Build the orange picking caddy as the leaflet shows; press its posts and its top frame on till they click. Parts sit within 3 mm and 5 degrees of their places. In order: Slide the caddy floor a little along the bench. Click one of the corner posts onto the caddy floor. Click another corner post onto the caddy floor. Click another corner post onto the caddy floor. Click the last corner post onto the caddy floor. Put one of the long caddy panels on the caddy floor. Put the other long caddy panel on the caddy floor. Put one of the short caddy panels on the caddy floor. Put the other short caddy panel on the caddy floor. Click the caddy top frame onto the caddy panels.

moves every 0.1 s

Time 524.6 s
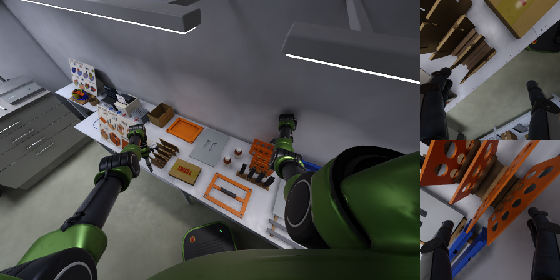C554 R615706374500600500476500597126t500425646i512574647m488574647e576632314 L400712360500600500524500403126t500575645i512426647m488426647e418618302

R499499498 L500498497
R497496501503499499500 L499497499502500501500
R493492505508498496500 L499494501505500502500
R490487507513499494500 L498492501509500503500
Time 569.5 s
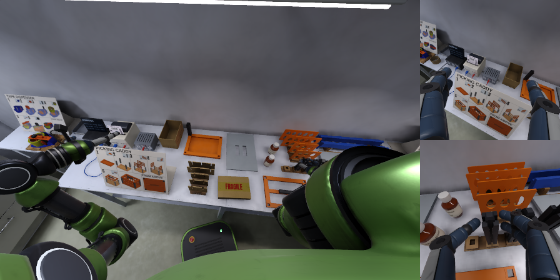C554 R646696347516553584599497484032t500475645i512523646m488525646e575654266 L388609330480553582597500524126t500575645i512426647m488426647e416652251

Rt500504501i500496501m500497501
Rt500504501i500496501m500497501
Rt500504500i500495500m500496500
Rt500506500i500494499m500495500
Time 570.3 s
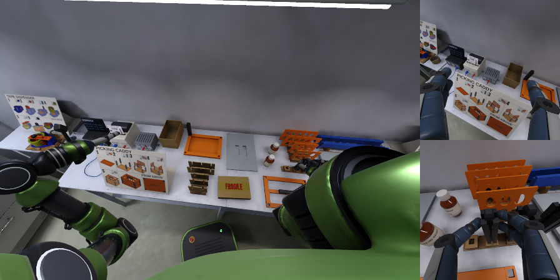C554 R646697347516553583599497483022t500480645i512519647m488519647e576654266 L388609330480553582597500524126t500575645i512426647m488426647e416652251

R499496499t500536478i500469485m500472486
R499488499t500535479
R500479499t500533480i500469485m500472486
R500467499t500533481
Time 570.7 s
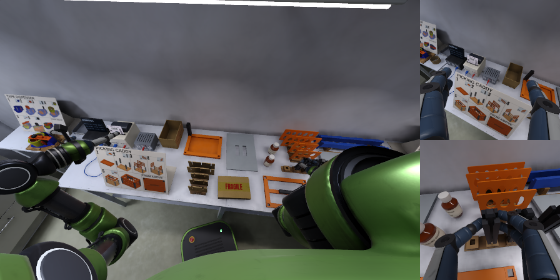C554 R646694347516553583599497483019t500483644i512519647m488519646e575654266 L388609330480553582597500524126t500575645i512426647m488426647e416652251

R500457499
R500446499
R499438499
R494434501
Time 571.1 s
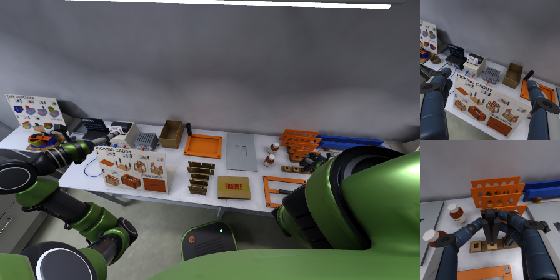C554 R646677347516553583599497483019t500483644i512519647m488519646e575654266 L388609330480553582597500524126t500575645i512426647m488426647e416652251

R487434505
R474443513
R461454520
R449471526
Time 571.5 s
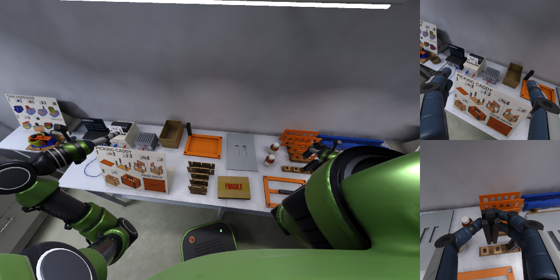C554 R639657351516553583598497483019t500483644i512519647m488519646e573654267 L388609330480553582597500524126t500575645i512426647m488426647e416652251

R442483529501500500500
R439493530
R438497531
R438499531
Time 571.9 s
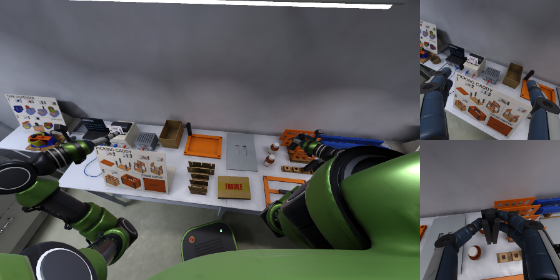C554 R618653362517553583598496483019t500483644i512519647m488519646e563657266 L388609330480553582597500524126t500575645i512426647m488426647e416652250

R439499531
R439499530
R439499531t500532482
R439499531
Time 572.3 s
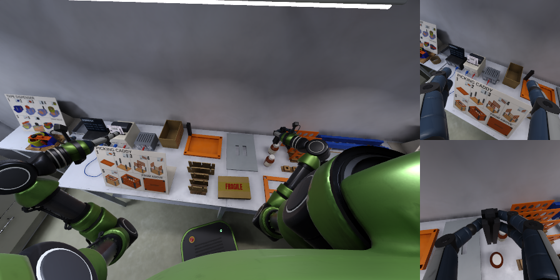C554 R597653374517553583598496483019t500483644i512519647m488519646e555658264 L388609330480553582597500524126t500575645i512426647m488426647e416652251

R439499531
R439499531
R439500531
R439500531
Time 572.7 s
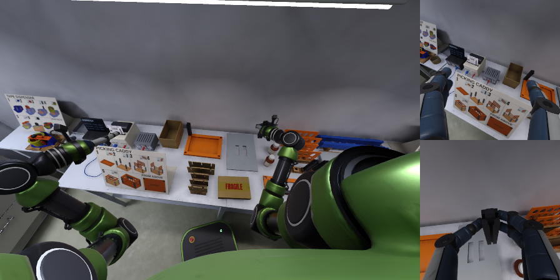C554 R576652385517553583598496483019t500483644i512519647m488519646e552658264 L388609330480553582597500524126t500575645i512426647m488426647e416652250

R439499531
R439499531
R439499532
R439499532500500500500
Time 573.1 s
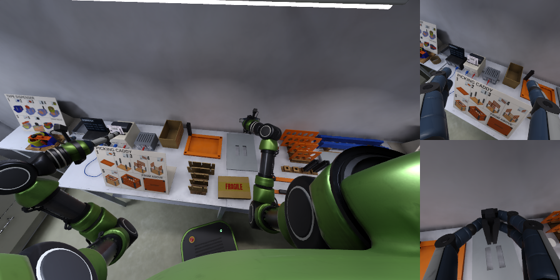C554 R554653397517553583598496483019t500483644i512519647m488519646e551657269 L388609330480553582597500524126t500575645i512426647m488426647e416652250

R439500532
R439504531
R441511530i500468484m500471485
R449526526
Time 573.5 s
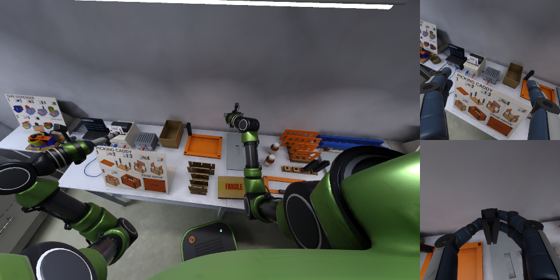C554 R533654408517553583598496482019t500483644i512519647m488518646e547655278 L388609330480553582597500524126t500575645i512426647m488426647e416652250

R459541521
R474555513
R486561507
R496561501
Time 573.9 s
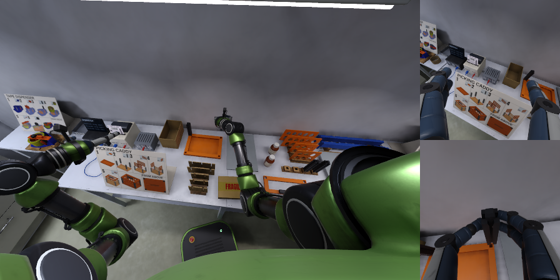C554 R521671414517553583598496482019t500483644i512519647m488518646e544655281 L388609330480553582597500524126t500575645i512426647m488426647e416652250

R500556499
R502545498
R502535499
R501523499
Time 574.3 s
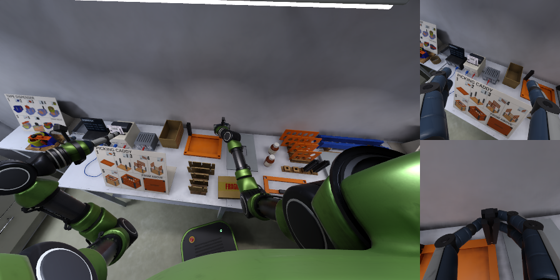C554 R521688414517553583598496482019t500483644i512519647m488518646e544655280 L388609330480553582597500524126t500575645i512426647m488426647e416652250

R501515499
R501508499
R501504499t500532483
hold
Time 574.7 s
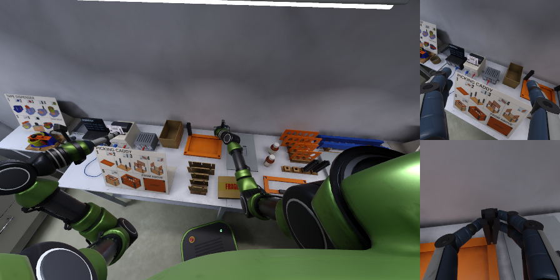C554 R521692414517553583598496483019t500483644i512519647m488518646e544655280 L388609330480553582597500524126t500575645i512426647m488426647e416652250

hold
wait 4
R501500499
hold
hold
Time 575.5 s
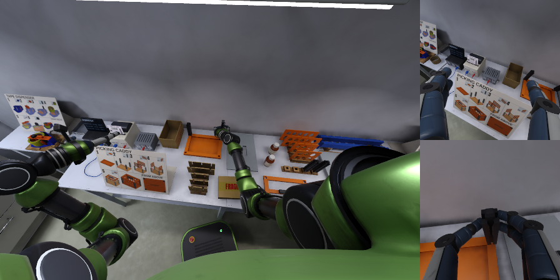C554 R521693415517553583598496483019t500482644i512518647m488518646e544655280 L388609330480553582597500524126t500575645i512426647m488426647e416652250

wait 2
R500499500501500500500
R499500502502501500500
hold
R499501501
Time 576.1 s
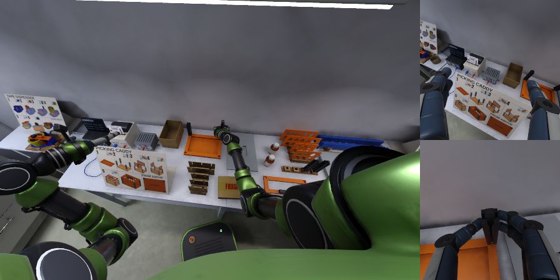C554 R521693415517552584598497482019t500482644i512518647m488518646e544655280 L388609330480553582597500524126t500575645i512426647m488426647e416652250

R499502500
R500504499
R500506499
R501506499
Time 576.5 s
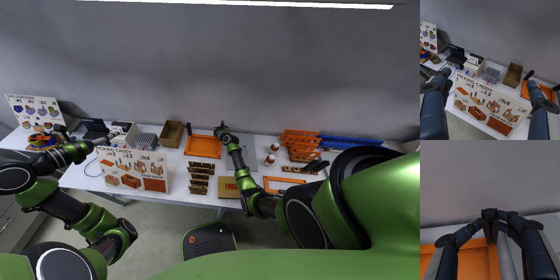C554 R521695415517552584598497482019t500482644i512518647m488518646e544655281 L388609330480553582597500524126t500575645i512426647m488426647e416652250

R501506499
R501506499
R501507499t500531484m500471485
R501506499
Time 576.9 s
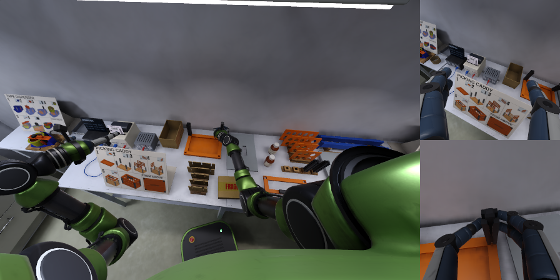C554 R521697415517552584598497482019t500482644i512518647m488518646e544655281 L388609330480553582597500524126t500575645i512426647m488426647e416652250

R501506498
R500506498
R500508497500500499500
R500510497
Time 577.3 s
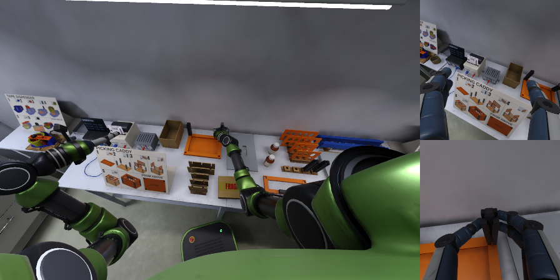C554 R521698416518551584598496481019t500482644i512518647m488518646e544655282 L388609330480553582597500524126t500575645i512426647m488426647e416652251

R501512497
R501514497
hold
R501513497t500534480i500470486m500474488
hold
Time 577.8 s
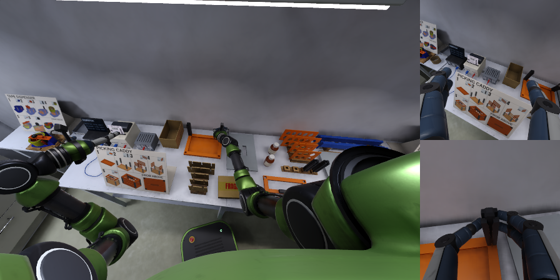C554 R521699417518550585598496481019t500482644i512518647m488518646e544654283 L388609331480553582597500524126t500575645i512426647m488426647e416652252

hold
R501506497t500518492i500484494m500486495
R501501497t500499500i500499500m500499500
R502500497t500498500i500501500m500501500
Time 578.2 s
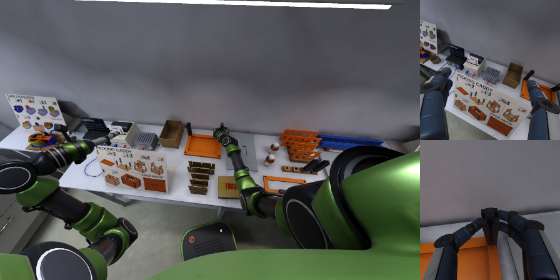C554 R521698416518551584598496481022t500481644i512520647m488519646e544654282 L388609330480553582597500524126t500575645i512426647m488426647e416652251

R501498497t500497500i500502500m500502500
R501490497t500497500i500503500m500503500
R501480498t500493500i500509499m500508500
R501467498t500489501i500511500m500510501
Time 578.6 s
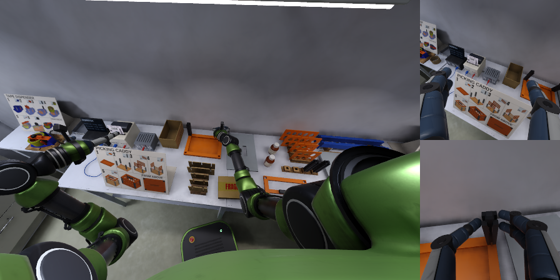C554 R521695415518551584598496482032t500475645i512525647m488524646e544655280 L388609330480553582597500524126t500575645i512426647m488426647e416652250

R503459498
R512454494i500504500m500505500
R524456489
R540469481
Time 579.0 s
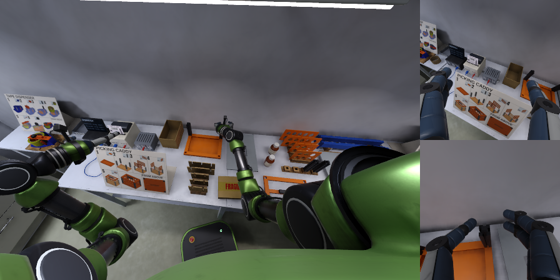C554 R525680412518551584598496482046t500468645i512531647m488531647e545656278 L388609330480553582597500524126t500575645i512426647m488426647e416652250

R551484475m500501500
R558495471500500501500
R560498470
R560499470
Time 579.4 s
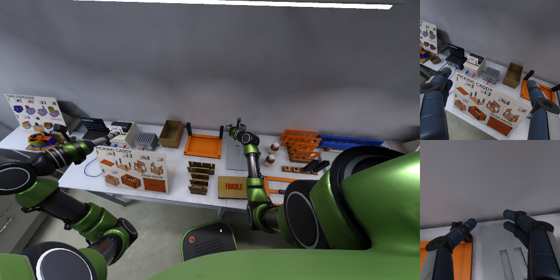C554 R545677403517552584598497482046t500468645i512531647m488531647e549657268 L388609330480553582597500524126t500575645i512426647m488426647e416652250

R560500470
R560500471
R560500471
R560499471
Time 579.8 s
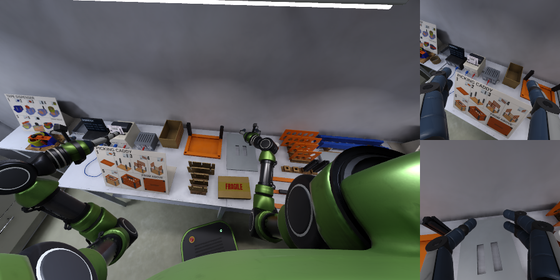C554 R566677393517552584598497482046t500468645i512531647m488531647e550658261 L388609330480553582597500524126t500575645i512426647m488426647e416652250

R560500470499500500500
R560499470
R560500470
R560500470
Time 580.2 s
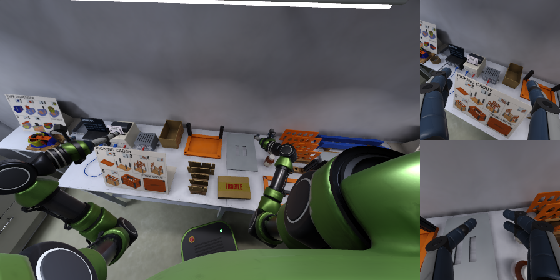C554 R586677382516552584598497483046t500468645i512531647m488531647e551658259 L388609330480553582597500524126t500575645i512426647m488426647e416652251

R560500471
R560499471
R561499471
R561500470
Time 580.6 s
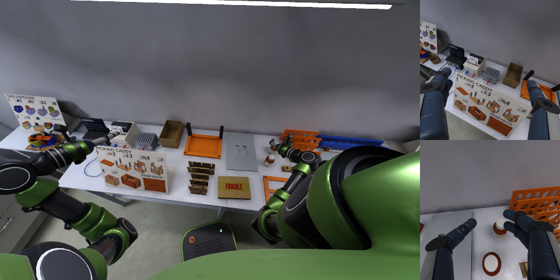C554 R607677372516552584598497483046t500468645i512531647m488531647e554658261 L388609330480553582597500524126t500575645i512426647m488426647e416652251

R560500470
R560500470
R560499471
R560499471499500500500
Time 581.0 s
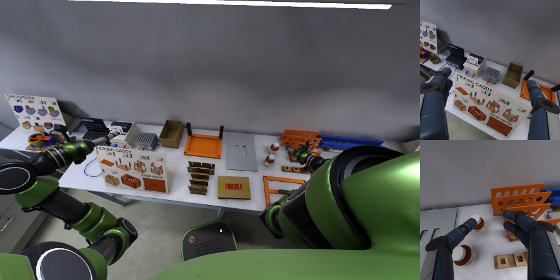C554 R628677362516552584598497483046t500468645i512531647m488531647e563657265 L388609330480553582597500524126t500575645i512426647m488426647e416652251

R560500470
R559499470
R558499471
R552500473
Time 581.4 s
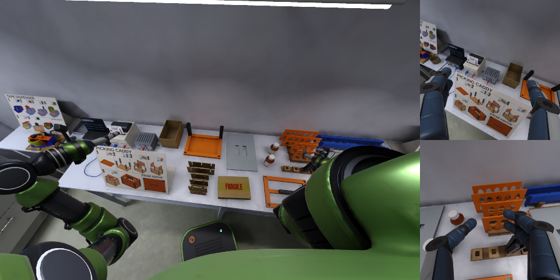C554 R649677352516552584599497483046t500468645i512531647m488531647e576653268 L388609330480553582597500524126t500575645i512426647m488426647e416652251

R545503477
R534507482
R524511487
R513512492
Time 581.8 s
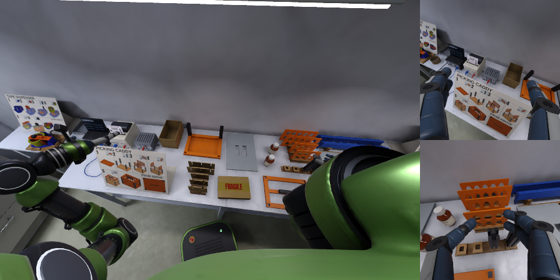C554 R660680346516552584599497483046t500468645i512531647m488531647e587649269 L388609330480553582597500524126t500575645i512426647m488426647e416652251

R505510496
R501507498
R500504499
hold
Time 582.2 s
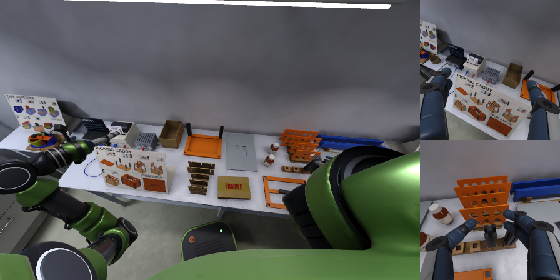C554 R661683346516553583598497483046t500468645i512531647m488531647e588649269 L388609330480553582597500524126t500575645i512426647m488426647e416652251

hold
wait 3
R498499498
hold
hold
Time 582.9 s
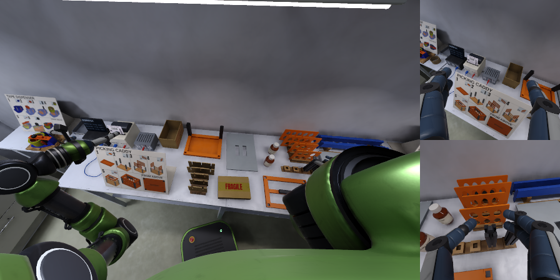C554 R661683346516553583598497483046t500468645i512531647m488531647e588649269 L388609330480553582597500524126t500575645i512426647m488426647e416652251

R499499499
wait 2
R499510499t500505500i500495500m500495500
R499521498
R499529498t500505500i500495500m500495500
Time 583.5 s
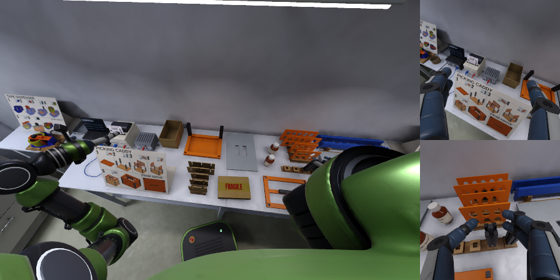C554 R661686346516553583598497483040t500471645i512528647m488528647e588649269 L388609330480553582597500524126t500575645i512426647m488426647e416652251

R500530498t500505500i500495500m500495500
R500525499t500505500i500495500m500495500
R500518499t500505500i500495500m500495500
R499510499t500505500i500495500m500495500
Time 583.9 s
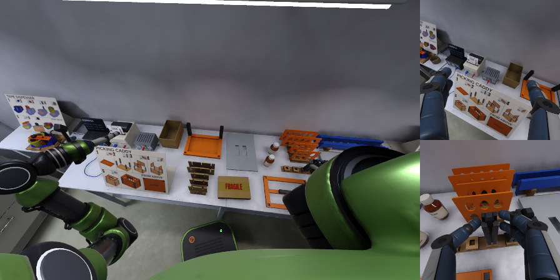C554 R661696346516553584598497483029t500477645i512522647m488523646e589648269 L388609330480553582597500524126t500575645i512426647m488426647e416652251

Rt500505500i500495500m500495500
Rt500505500i500495500m500495500
Rt500501500i500499500m500499500
Rt500514494i500489496m500490496
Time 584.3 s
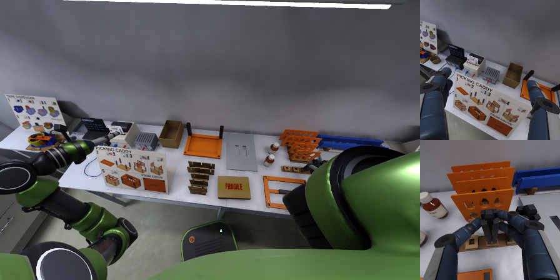C554 R661697346516553583598497483023t500479646i512520647m488520647e590648269 L388609330480553582597500524126t500575645i512426647m488426647e416652251

Rt500527486i500479491m500479491
Rt500535479i500471486m500472486
Rt500533481m500472487
R500498499
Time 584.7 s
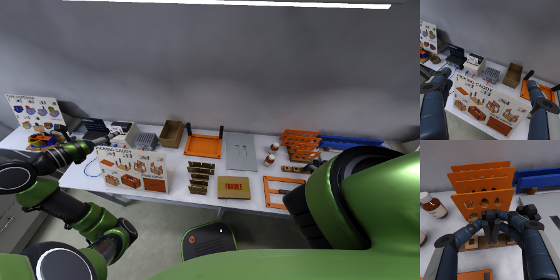C554 R661697346516553583598497483019t500483644i512519646m488519646e589648269 L388609330480553582597500524126t500575645i512426647m488426647e416652251

R500495499i500471486m500471487
R500488499
R499479499
R499468498500499500500
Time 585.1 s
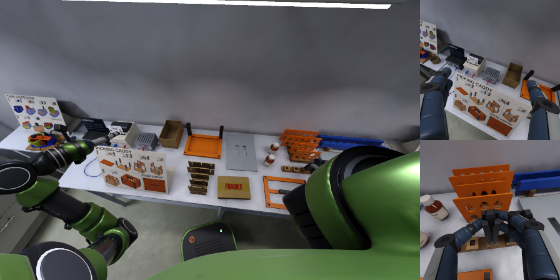C554 R661693346516553583598497483019t500483644i512519646m488519646e589648269 L388609330480553582597500524126t500575645i512426647m488426647e416652251

R499458498
R500448499
R499440499
R495435502
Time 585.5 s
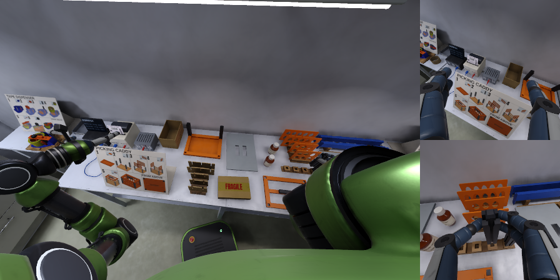C554 R661675346516553583599497483019t500483644i512519646m488519646e588649269 L388609330480553582597500524126t500575645i512426647m488426647e416652251

R490435506500498500500
R479442515501495500500
R468452523501492500500
R457468531501490500500
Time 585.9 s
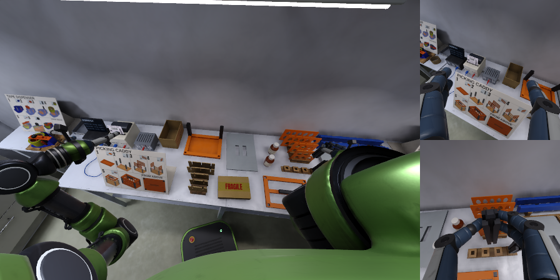C554 R653655352511553584599497489019t500483644i512519646m488519646e588648271 L388609330480553582597500524126t500575645i512426647m488426647e416652251

R451481536500488500500
R447492538500488500500
R446496538501487500500
R444498535501487500500
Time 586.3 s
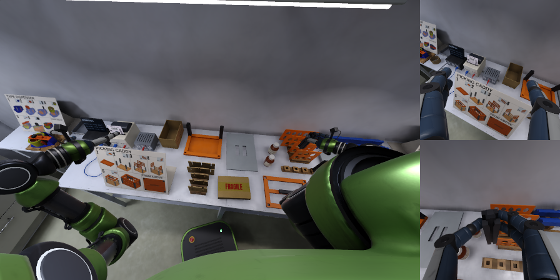C554 R635652365499553585600496504019t500483644i512519646m488519646e584649276 L388609330480553582597500524126t500575645i512426647m488426647e416652250

R442499532501486500500
R440499529500486500500
R439499526500486500500t500531483m500471486
R438499524500486501500
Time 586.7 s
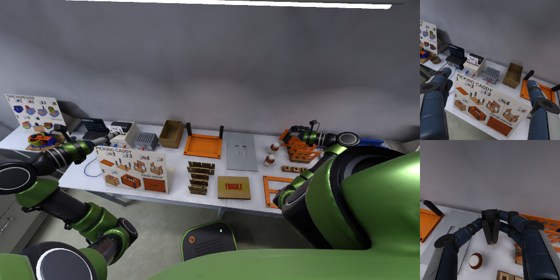C554 R614652376485554583598496520019t500483644i512519646m488519646e578650280 L388609330480553582597500524126t500575645i512426647m488426647e416652250

R437499521501486501500
R436499518501486501500
R435499516500485500500
R435499514500485500500
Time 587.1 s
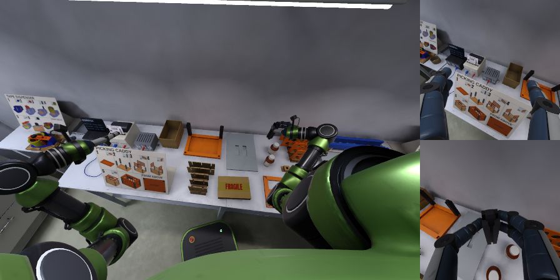C554 R591653383471553579593497537019t500483644i512519646m488519646e572651282 L388609330480553582597500524126t500575645i512426647m488426647e416652250

R435498512500485500500
R435499511500485500500
R434499510500485500500
R434499510500485501500
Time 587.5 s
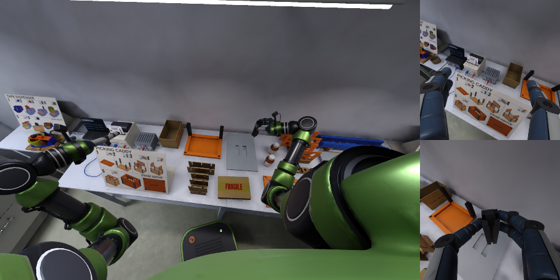C554 R568652387457554573585496552019t500483644i512519646m488519646e567652285 L388609330480553582597500524126t500575645i512426647m488426647e416652250

R434499510501486501500
R435499511501486501500
R435499511500485500500
R434499511500485500500
